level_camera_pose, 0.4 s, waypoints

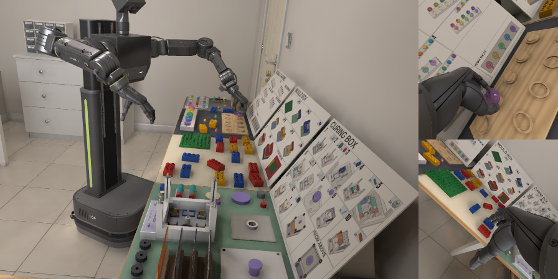R -218 348 1034, 0 100 0, 100 0 6, 81, tips 13 -10 103, 18 89 104, 3 90 105, -11 90 102, -24 88 86. L 198 474 1619, 0 100 0, -91 1 42, 20, tips 13 -16 105, 13 -59 105, 6 -38 54, -9 -36 48, -18 -35 44. Base. Camera 515, 3 36 93, 100 -8 0
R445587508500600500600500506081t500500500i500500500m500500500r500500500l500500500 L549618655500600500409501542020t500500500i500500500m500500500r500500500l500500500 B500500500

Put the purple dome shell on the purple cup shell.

L532605643500600500409500541005t501491499i501508498r500501500
